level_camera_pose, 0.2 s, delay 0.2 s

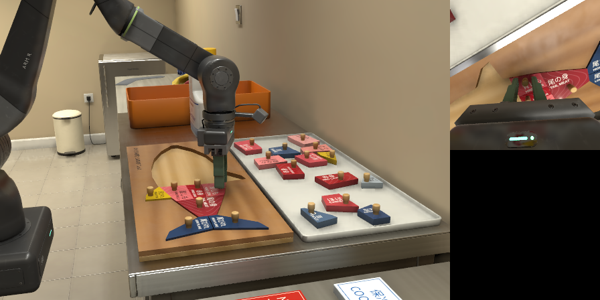R -17 371 981, 0 100 0, -16 0 -99, 27. Base. Camera 417, -1 30 95, 100 2 0
R496593495500600500484500401027 B500500500

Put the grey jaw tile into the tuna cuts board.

R507583497504600500487500401027
